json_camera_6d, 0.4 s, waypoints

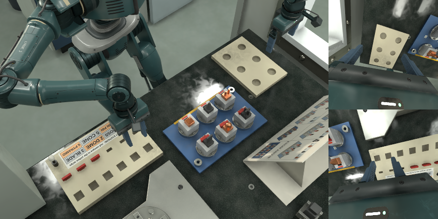R -85 85 1062, 16 68 71, -79 52 -32, 44. L 405 -241 1204, 2 53 85, -76 56 -33, 110. Base. Camera 1085, -2 -53 -85
{"right": {"position": [-0.085, 0.085, 1.062], "rotation": [0.590, 0.513, -0.624, -0.790, 0.524, -0.317], "gripper": 0.044}, "left": {"position": [0.405, -0.241, 1.204], "rotation": [0.651, 0.636, -0.415, -0.759, 0.563, -0.328], "gripper": 0.110}, "base": [0.000, 0.000, 0.000]}

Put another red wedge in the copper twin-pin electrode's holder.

{"right": {"position": [-0.217, 0.114, 1.075], "rotation": [0.598, 0.537, -0.595, -0.789, 0.523, -0.321], "gripper": 0.044}, "left": {"position": [0.405, -0.241, 1.205], "rotation": [0.650, 0.636, -0.415, -0.759, 0.563, -0.327], "gripper": 0.110}, "base": [0.000, 0.000, 0.000]}
